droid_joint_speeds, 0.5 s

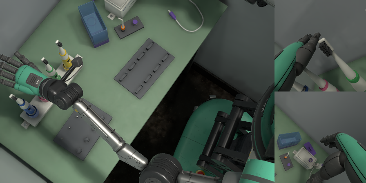R joints 66 27 -21 96 34 -109 22, 572 -224 355, 0 0 -100, 100 0 0, 96, tips 15 -12 123, 21 106 124, 4 106 125, -13 107 122, -28 104 102. L joints 64 15 -39 52 13 -38 30, 790 173 183, 47 -1 -88, -88 1 -47, 29, tips 55 -104 74, 27 -143 97, 4 -153 102, -17 -145 97, -40 -123 85. Torso joints 285. Base. Camera 344 348 1309, 9 -24 -97, -91 -42 2

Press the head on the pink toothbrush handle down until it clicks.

[0.00, 0.00, 0.00, -0.01, 0.00, 0.00, 0.00, 0.00, 0.000, 0.000, 0.000, 0.000, 0.000, 0.000, 0.000, 0.000, 0.000, 0.000, 0.000, 0.000, 0.000, 0.000, 0.000, 0.01, -0.02, 0.00, -0.05, 0.00, 0.03, 0.00, 0.70, 0.000, 0.000, 0.000, 0.000, 0.000, 0.000, 0.000, 0.000, 0.000, 0.000, 0.000, 0.000, 0.000, 0.000, 0.000, -0.001, 0.000, 0.000, 0.000]
